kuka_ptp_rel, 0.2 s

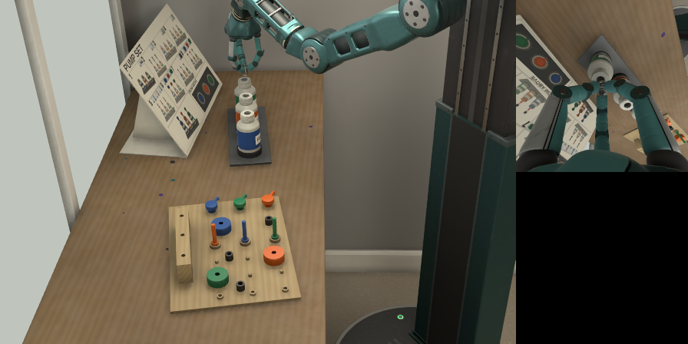R joints 76 51 65 -16 -79 -158, 197 -593 173, 0 0 -100, 18 98 0, 11, tips 0 -13 152, 12 7 152, -13 7 152. Torso joints 733. Base. Camera 1084 1072 1094, -40 -73 -56, -86 51 -5

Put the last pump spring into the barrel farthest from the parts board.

PTP_REL {A1 -0.26, A2 0.85, A3 -0.84, A4 -0.15, A5 -0.12, A6 0.21}
GRIP(0.0)
